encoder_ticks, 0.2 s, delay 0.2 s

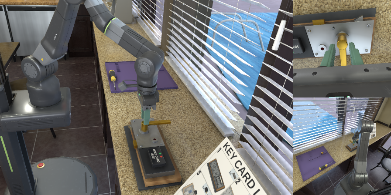R joints 36 42 74 0 63 -36, 468 -381 985, 1 0 -100, 2 100 0, 30. Torso joints 481. Base. Camera 261 -1140 1544, 23 83 -51, 97 -24 5
2462,2528,2891,2050,2769,1644,30,481,0,0,2048

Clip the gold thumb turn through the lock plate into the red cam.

2440,2514,2907,2050,2768,1706,18,481,0,0,2048
